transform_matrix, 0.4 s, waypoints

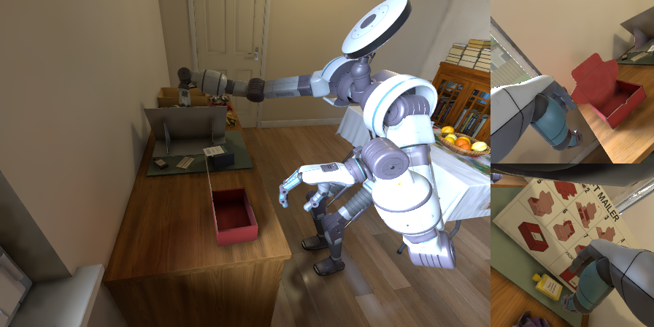R 888 -527 132, 26 2 -96, 0 100 2, 54, tips 21 21 153, 30 95 154, 6 95 154. L 567 421 254, 31 -6 -95, -91 25 -32, 52, tips 21 -22 153, 30 -94 154, 6 -94 154. Base. Camera 850 872 726, -21 -80 -56, -97 23 4
right matrix: -0.964 0.001 0.265 0.888 0.006 1.000 0.015 -0.527 -0.265 0.016 -0.964 0.132; gripper: 0.054; thumb: 0.021 0.021 0.153; index: 0.030 0.095 0.154; middle: 0.006 0.095 0.154
left matrix: -0.256 -0.914 0.314 0.567 -0.966 0.249 -0.063 0.421 -0.021 -0.319 -0.947 0.254; gripper: 0.052; thumb: 0.021 -0.022 0.153; index: 0.030 -0.094 0.154; middle: 0.006 -0.094 0.154
base: 0.000 0.000 0.000

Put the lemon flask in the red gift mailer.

right matrix: -0.972 -0.022 0.236 0.887 -0.020 1.000 0.010 -0.515 -0.236 0.005 -0.972 0.028; thumb: 0.021 0.020 0.153
left matrix: -0.257 -0.914 0.315 0.567 -0.966 0.249 -0.065 0.421 -0.019 -0.321 -0.947 0.254; thumb: 0.022 -0.022 0.153
